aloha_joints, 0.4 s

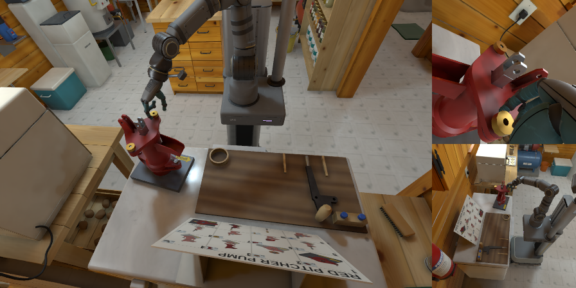R joints 0 -11 -45 117 -8 34 0, 349 -288 255, 0 0 -100, 75 -66 0, 27, tips 12 14 104, 15 69 106, 5 37 62. Torso joints 580. Base. Camera 853 19 722, -62 -14 -78, -12 99 -9
[-0.008, -0.186, -0.786, 2.039, -0.139, 0.596, 0.003, 0.33, 0.012, 0.014, 0.104, 0.015, 0.069, 0.106, 0.005, 0.037, 0.062, 0.580, 0.000, 0.000, 0.000]

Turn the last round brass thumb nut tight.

[0.063, -0.286, -0.730, 2.115, -0.224, 0.607, 0.038, 0.32, 0.012, 0.013, 0.104, 0.012, 0.066, 0.106, 0.005, 0.037, 0.062, 0.580, 0.000, 0.000, 0.000]
